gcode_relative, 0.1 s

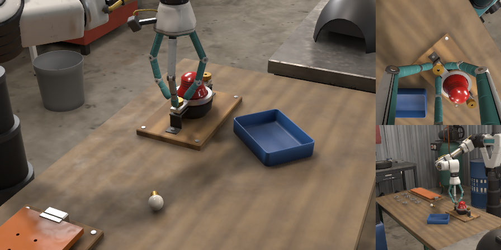R 493 42 87, 0 1 -100, -28 96 1, 30, tips 0 -21 199, 19 11 199, -19 11 199. Camera 892 -820 577, -34 79 -51, 92 39 -1

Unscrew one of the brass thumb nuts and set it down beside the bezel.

G91 G1 X0.0 Y0.0 Z-1.6 A-0.1 B-0.1 C-3.2 S30.2
